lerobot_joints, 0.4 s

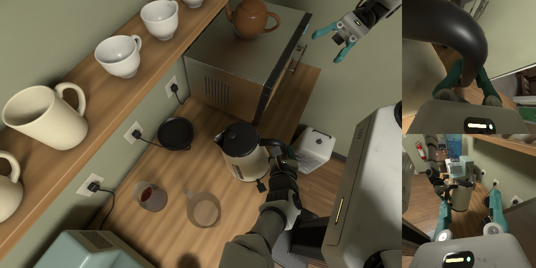R joints 18 38 -44 125 -114 -113 172, 312 -291 470, 41 89 -19, 89 -34 32, 72. L joints 39 82 37 135 -65 -31 148, 285 -62 262, 20 -90 -39, -92 -31 24, 17. Torso joints 980. Camera 354 248 837, 29 -36 -89, -86 -51 -7
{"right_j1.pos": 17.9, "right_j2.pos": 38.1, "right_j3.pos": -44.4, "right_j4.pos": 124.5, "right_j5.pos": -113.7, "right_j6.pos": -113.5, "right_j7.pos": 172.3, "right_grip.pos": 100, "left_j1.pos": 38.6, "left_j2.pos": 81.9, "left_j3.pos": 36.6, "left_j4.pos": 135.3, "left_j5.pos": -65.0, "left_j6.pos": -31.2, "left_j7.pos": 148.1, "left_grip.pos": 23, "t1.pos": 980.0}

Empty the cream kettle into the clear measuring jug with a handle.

{"right_j1.pos": 17.9, "right_j2.pos": 38.2, "right_j3.pos": -44.4, "right_j4.pos": 124.6, "right_j5.pos": -113.7, "right_j6.pos": -113.4, "right_j7.pos": 172.1, "right_grip.pos": 100, "left_j1.pos": 51.0, "left_j2.pos": 83.9, "left_j3.pos": 40.7, "left_j4.pos": 138.0, "left_j5.pos": -71.5, "left_j6.pos": -23.3, "left_j7.pos": 160.9, "left_grip.pos": 0, "t1.pos": 980.8}
